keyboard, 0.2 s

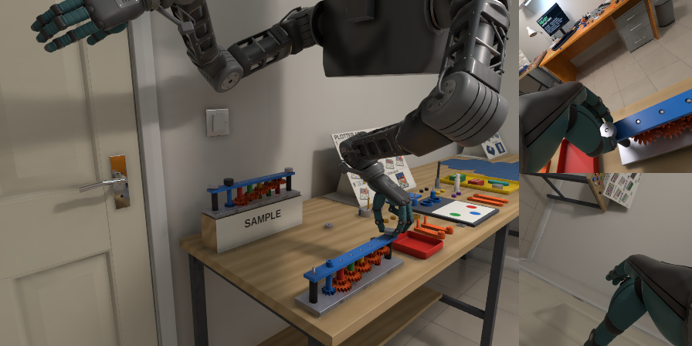R -322 -84 663, -87 44 22, -16 15 -97, 96, tips 15 -12 123, 21 106 124, 4 106 125, -13 107 122. L 324 358 861, 0 100 1, -77 -1 64, 20, tips 16 -29 124, 24 -64 125, 6 -64 125, -10 -42 56. Base. Camera 451, 0 23 97, 100 2 0

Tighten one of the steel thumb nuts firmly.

L> r1 e12 x15 thumb 1 9 3 index 1 -5 1 middle 0 -3 0 ring 0 0 1
